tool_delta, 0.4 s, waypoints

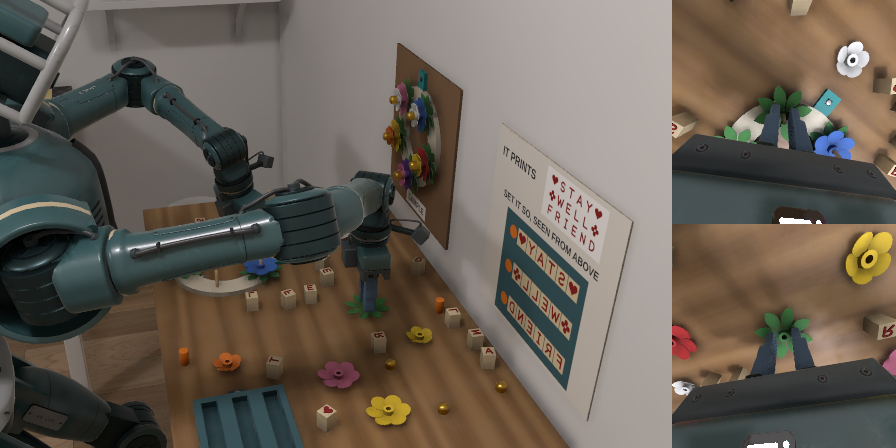R 63 735 1078, 0 100 0, 18 0 -98, 22. L -152 725 1264, 19 97 15, 62 0 -78, 13. Base. Camera 753, 1 48 88, 100 -1 0

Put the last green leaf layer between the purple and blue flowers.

R500500502500500500488 L499500503500500500510 B500500500
